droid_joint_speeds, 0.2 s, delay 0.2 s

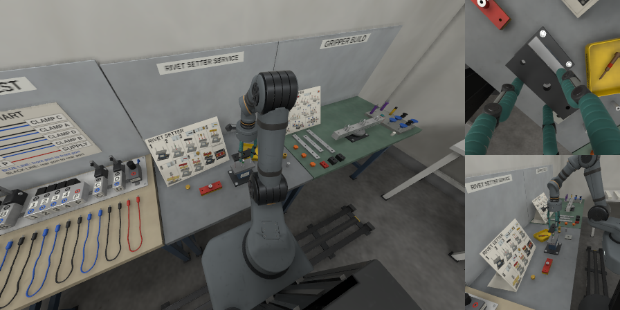R joints 26 -12 13 122 -14 52 62, 479 -136 206, 0 0 -100, 100 1 0, 60. Torso joints 792. Camera 12 138 823, 60 -26 -75, -40 -92 0

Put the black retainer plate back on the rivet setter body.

[-0.02, 0.03, 0.19, 0.15, 0.10, -0.42, 0.13, 0.61, 0.000]
